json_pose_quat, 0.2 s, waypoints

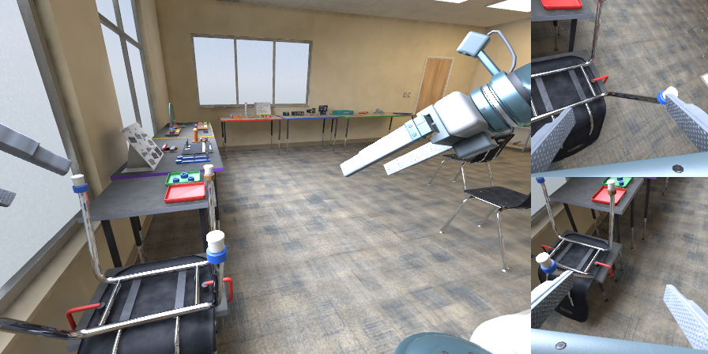R 257 -488 347, 76 -6 -65, -22 -96 -17, 128. L 603 -37 348, 11 -69 -71, -71 -56 44, 128. Base. Camera 118 -67 478, 66 -66 -35, -71 -71 0
{"right": {"position": [0.257, -0.488, 0.347], "rotation": [0.031, -0.897, 0.136, -0.420], "gripper": 0.128}, "left": {"position": [0.603, -0.037, 0.348], "rotation": [0.328, 0.861, -0.337, 0.192], "gripper": 0.128}, "base": [0.000, 0.000, 0.000]}

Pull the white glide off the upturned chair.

{"right": {"rotation": [0.031, -0.897, 0.135, -0.421]}, "base": [-0.010, -0.046, 0.042]}
